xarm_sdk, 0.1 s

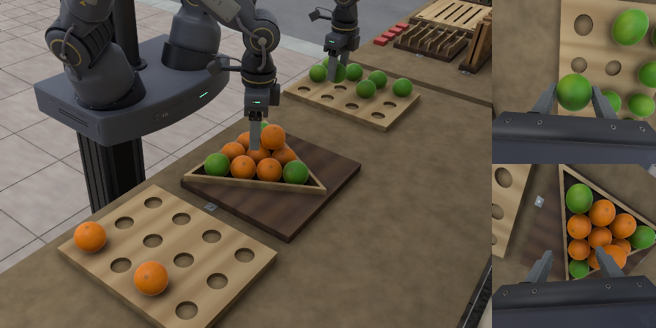R 447 -80 143, 0 0 -100, -57 82 0, 69. L 400 370 110, 0 0 -100, -1 100 0, 56. Base. Camera 952 -806 701, -48 66 -58, 79 61 3
right.set_servo_cartesian([447.3, -79.9, 143.2, -180.0, 0.0, -145.5])
right.set_gripper_position(537)
left.set_servo_cartesian([400.4, 369.6, 110.3, 179.9, 0.1, -179.4])
left.set_gripper_position(429)
base.move(0.0, 0.0, 0.0)

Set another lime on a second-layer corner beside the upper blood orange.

right.set_servo_cartesian([455.1, -137.2, 137.5, -180.0, 0.0, -142.5])
left.set_servo_cartesian([413.2, 313.3, 116.5, 180.0, 0.1, -179.4])
left.set_gripper_position(406)
base.move(-0.1, 0.0, 0.0)
